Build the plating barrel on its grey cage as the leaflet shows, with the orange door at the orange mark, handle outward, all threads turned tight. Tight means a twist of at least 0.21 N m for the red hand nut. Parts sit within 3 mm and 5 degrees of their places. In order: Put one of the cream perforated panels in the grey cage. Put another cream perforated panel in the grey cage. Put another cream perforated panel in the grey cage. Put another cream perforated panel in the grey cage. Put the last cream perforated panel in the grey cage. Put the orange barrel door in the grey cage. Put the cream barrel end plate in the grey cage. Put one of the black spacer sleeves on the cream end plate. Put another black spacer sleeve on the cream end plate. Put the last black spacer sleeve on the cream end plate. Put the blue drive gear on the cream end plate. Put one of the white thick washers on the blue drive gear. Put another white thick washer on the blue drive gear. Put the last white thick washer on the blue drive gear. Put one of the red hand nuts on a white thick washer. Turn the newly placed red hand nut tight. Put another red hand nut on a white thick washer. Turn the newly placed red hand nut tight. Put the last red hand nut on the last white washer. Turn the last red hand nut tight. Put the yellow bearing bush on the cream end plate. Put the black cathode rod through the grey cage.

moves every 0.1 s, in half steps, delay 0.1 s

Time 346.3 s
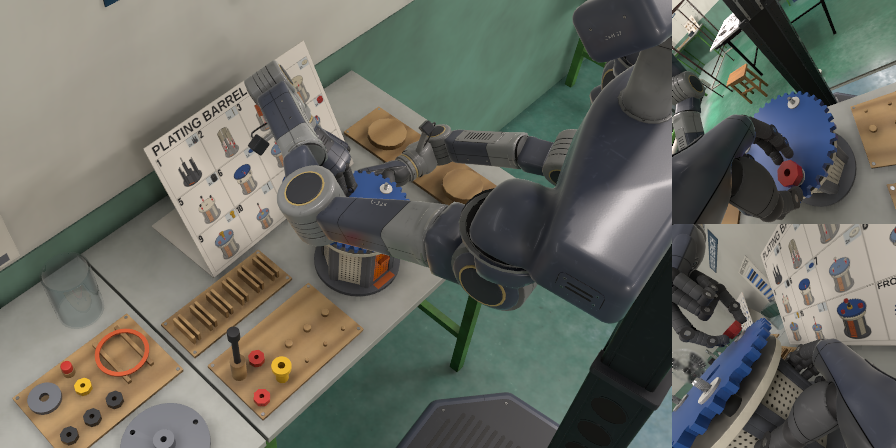C552 R516811500476513404403500524087t515493625i521595625m504595626r487595621l472591608e612775503 L496787492500600500409500540034t515477624i524429625m506429625r490460561l479460556e493728434

L501498497502394499500
L501498497502392499500r500500502l500500502
L502498499502392499500e499548395
L502498499501394502500
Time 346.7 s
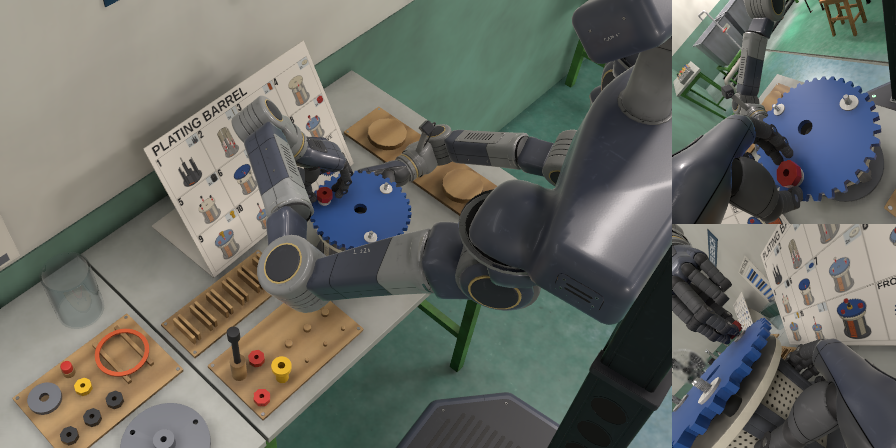C552 R516811500476513404403500524087t515493625i521595625m504595626r487595621l472591608e612776503 L496787492500600499412500453034t515477624i524429625m506429625r490460565l478460559e488738411

L501498497500396500500l500501501
L502498499502398499500
Rt500531502r501495500 L502498499502402499500e520528451
L504500499502406499500
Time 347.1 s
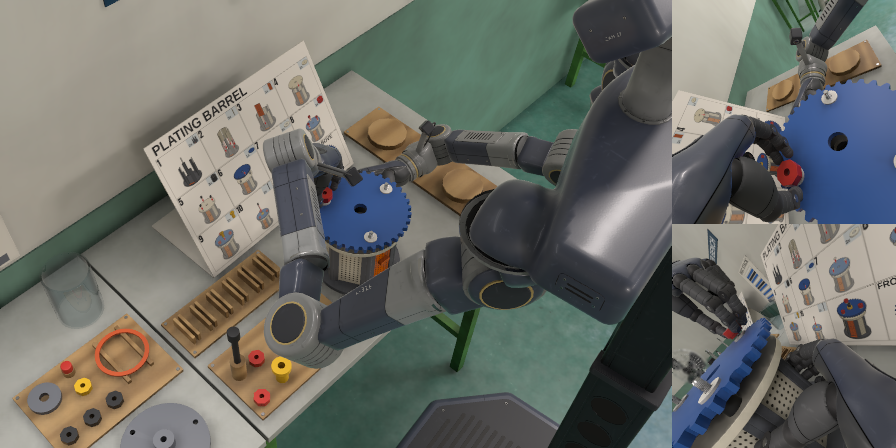C552 R516811500476513404403500524087t515493625i521595625m504595626r487595621l472591608e612775503 L496787492500600499462499408034t515477624i524429625m506429625r490460566l478461560e491747393

L502500499500408500500l501500500
L502498499500404500500
L502500499498398501500
L500500500498394501500e527530563
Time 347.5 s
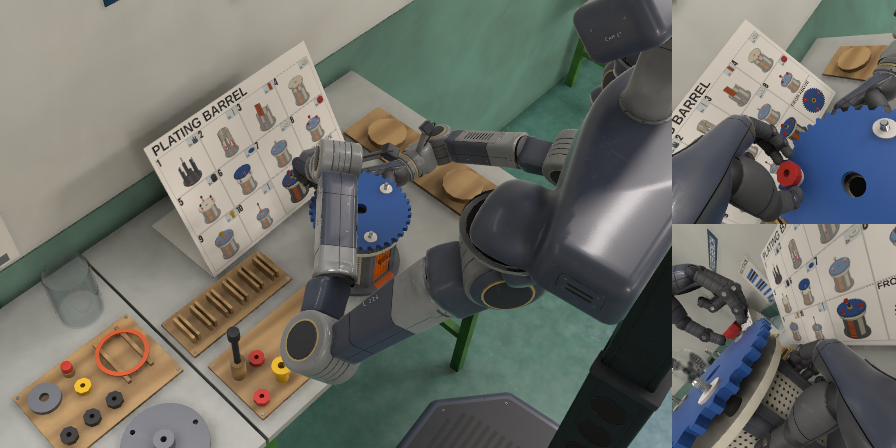C552 R516811500476513404403500524087t515493624i521595625m504595626r488595621l472591608e612775504 L496787492501600500531500405034t515477624i524429625m506429625r490460566l479461560e496754391

L500500500499394503500
L501500497499394503500e523508594
L501502497498394501500
L501500497498414501500t500495500i500504500m500505500
